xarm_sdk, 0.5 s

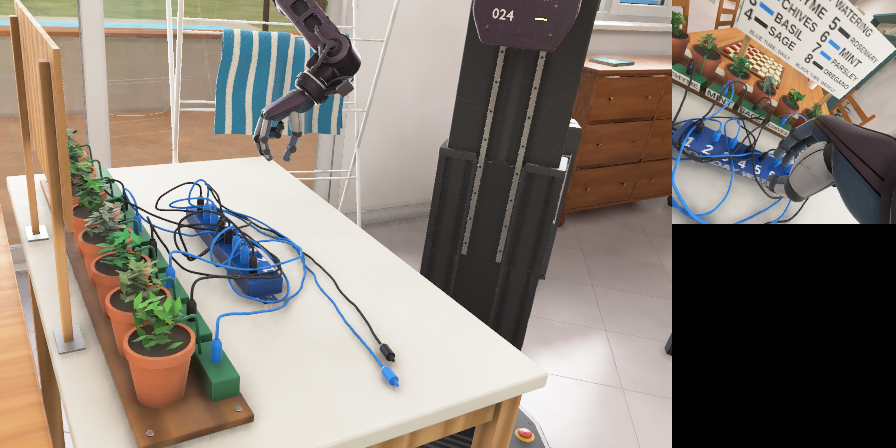R 295 -351 182, 13 2 -99, 60 -80 6, 19, tips 13 24 104, 20 55 105, 5 55 105, -8 34 55, -18 33 50. Base. Camera 1288 104 536, -87 -29 -40, -36 93 9
arm.set_servo_cartesian([294.8, -351.2, 182.1, 176.5, -6.9, 37.5])
arm.set_gripper_position(199)
arm.move_thumb(13.0, 23.5, 104.4)
arm.move_index(20.0, 55.1, 105.1)
arm.move_middle(5.2, 54.9, 105.4)
arm.move_ring(-8.0, 33.9, 55.2)
arm.move_little(-17.8, 32.6, 49.8)
base.move(0.0, 0.0, 0.0)

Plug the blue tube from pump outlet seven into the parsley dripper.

arm.set_servo_cartesian([294.7, -350.8, 182.3, 176.5, -7.0, 37.5])
arm.set_gripper_position(204)
arm.move_thumb(13.1, 23.4, 104.4)
arm.move_index(20.0, 54.5, 105.4)
arm.move_middle(5.1, 55.1, 105.5)
arm.move_ring(-8.0, 33.9, 54.8)
arm.move_little(-17.6, 32.6, 49.8)
base.move(-6.1, 69.5, 4.6)
